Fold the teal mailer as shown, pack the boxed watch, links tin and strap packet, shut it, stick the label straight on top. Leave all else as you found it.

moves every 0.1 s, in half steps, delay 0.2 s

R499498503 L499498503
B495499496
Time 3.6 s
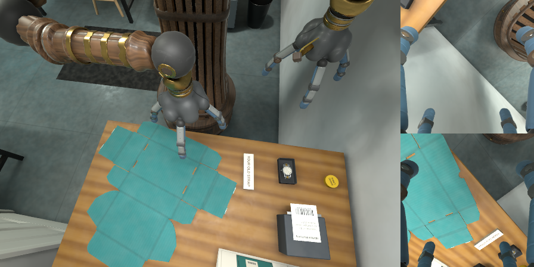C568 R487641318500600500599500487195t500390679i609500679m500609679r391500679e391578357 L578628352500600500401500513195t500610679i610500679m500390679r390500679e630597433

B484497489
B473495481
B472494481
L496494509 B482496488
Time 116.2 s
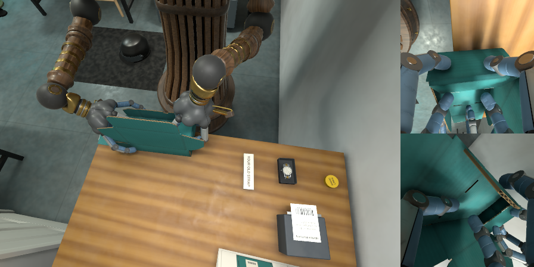C568 R436673327573567487566425488026t500469676i582498680m500515679r421502678e385631440 L484665323475596490558506419081t500550679i550500679m500450679r450500679e554634413

Lm502499501
hold
Lm502501501r502500500
L499504498m501505500r505500500
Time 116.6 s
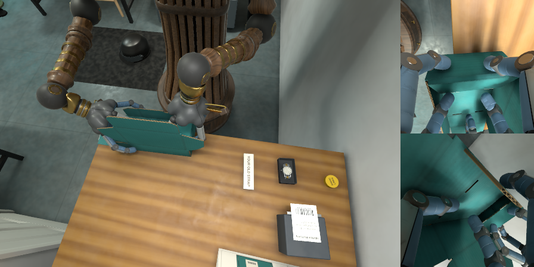C568 R436673327573567487566425488026t500469676i583498680m500515679r421502678e385631440 L484666323484598489559500419080t500550679i550500679m499451679r450500679e554633409

L500506496499500498500i499500500
L502506496m501506500r505500500
L503506498499500498500m501505500r505500500
L504506500498500497500m501506500r505500500
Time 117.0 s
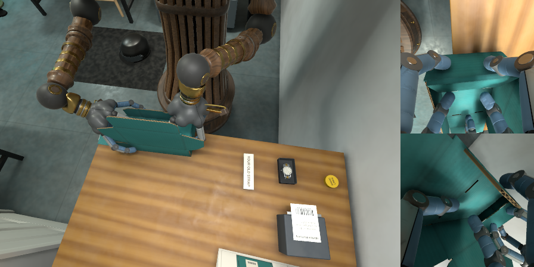C568 R436673327573567487566425488026t500469676i582498680m500515679r421502678e385631440 L484666323485598488559500420077t500550679i550500679m499454679r453500679e554633408

L504504500t500501500m500506500r505500500
L504504500501500497500m500506500r505500500
L504504500501500497500m500506500r505500500
L504506500m500506499r505500500
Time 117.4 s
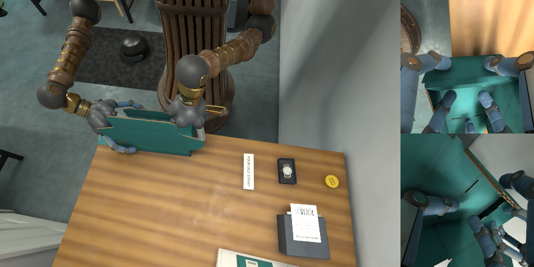C568 R436673327573567487566425488026t500469676i582498680m500515679r421502678e385631440 L485667322487598488559498420071t500550679i549500679m500459679r459500679e554633409

L505506501499500498500m501507499r505500500
L504508500498500497500m501507499r505500500
L504508500m501502499r505500500
L506508499500500496500r505500500
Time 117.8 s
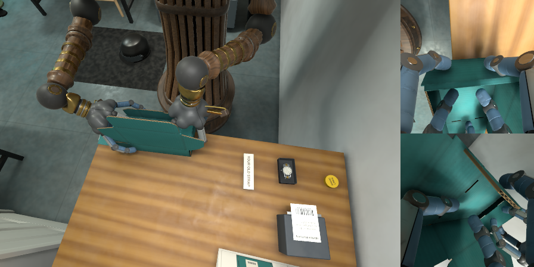C568 R436673327574567487566425488026t500469676i582498680m500515679r421502678e385631440 L485668322488599488559497420068t500551679i549500679m499463680r465500679e554633409

L506506499r505500500
L504506500499498498500r505500500
L504506500499498498500i499500500r501500500
L505508501500500496500t500494498i491500497m501508497r507501496
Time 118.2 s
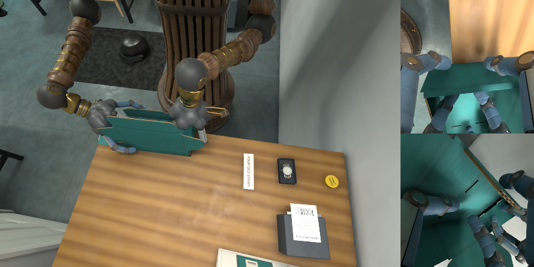C568 R436673327574567487566425488026t500469676i582498680m500515679r421502678e385631440 L486670322491599488559496420066t500551679i549500679m499465679r470500679e554633409

L505508501r507501496
L505508501t500495499
L507508500t500496499i495500499m501505498r507501497
L507508500t500496499i495500499m501505498r508501497
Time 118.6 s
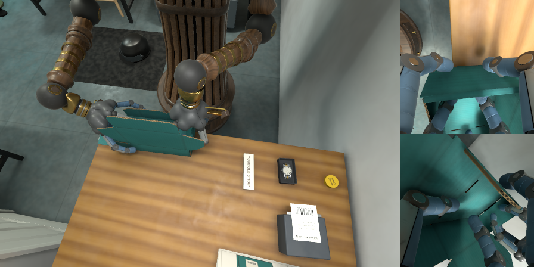C568 R436673327574567487566425488026t500469676i582498680m500515679r421502678e385631440 L487671322492599487560494420057t500546677i543500677m499470677r473499677e554633409

L505506501t500496499i494500499m501506498r509500497
L503504501t500496500i494500499m501506499r509500497
L503502501t500496499i494500498m501506498r509500496
Lt500495499i493500498m501506498r510501496
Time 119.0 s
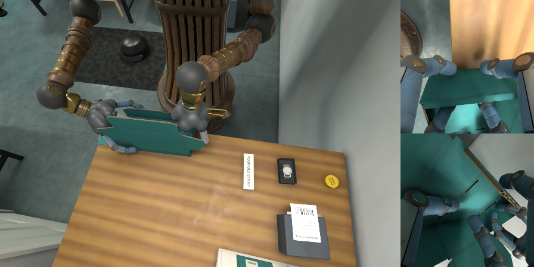C568 R436673327574567487566425488026t500469676i582498680m500515679r421502678e385631440 L488673322493599488560494420046t500542676i537500676m499476675r478500676e554633410

Lt500494499i493500498m501507498r511501496
Lt500494499i493500499m501507498r510501496
Lt500494498i493500498m500507497r511501495
L503500501t500494499i493500498m500508497r512501495
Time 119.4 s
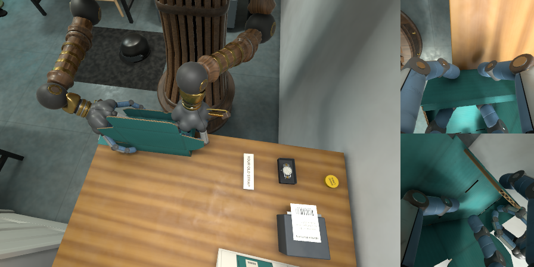C568 R436673327574567487566425488026t500469676i582498680m500515679r421502678e385631440 L488673322493599487560494420034t500536675i530500674m500482673r485499674e554633410

Lt500494498i493500497m500509496r512501494
Lt500495499i493500498m500510496r513501494
Lt500495499i492500497m500511495r515501492
Lt500495499i491499496m500512494r516500491
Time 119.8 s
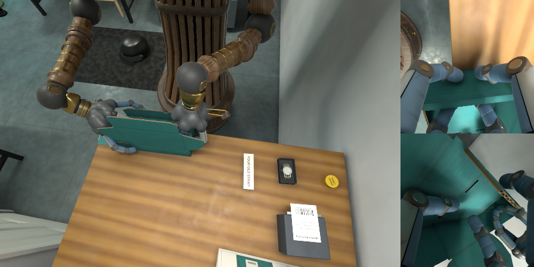C568 R436673327574567487566425488026t500469676i582498680m500515679r421502678e385631440 L488673322493599487560494420022t500528674i523500672m500487672r489499674e554633410

Li490499496m500513493r517500490
Lt500496498i489499495m500514492r518500489
L504504500500498496500t500496498i488498494m500515491r519500488
L504506500499498494500t500495497i487498493m500516489r520500486
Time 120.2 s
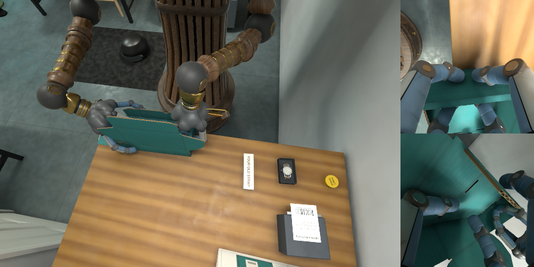C568 R436673327574566487565425488026t500469676i582499680m500515679r421502678e385631440 L488673322493599487559494420016t500524673i521502673m500489673r490500675e554633410

L503510498498498492500t500495497r521500486
L503512498498498492500t500494497i486497492m499517489r522500485
L503514498499498491500t500494497i486496492m499517489r522500485
L503516498499498491500t500493496i485496491m499518488r523500484
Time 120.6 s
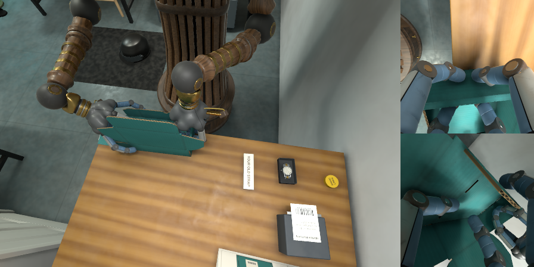C568 R436673327574566487565425489026t500469676i582499680m500515679r421502678e385631440 L488673322497599486560490420015t500524673i520503672m501489672r490500674e554633409

L503520498499498491500t500492496i484497491m500519487r524500483
L503522498500498493500i483497490m500520486
Lt500491496r525500482
L504518500501500497500
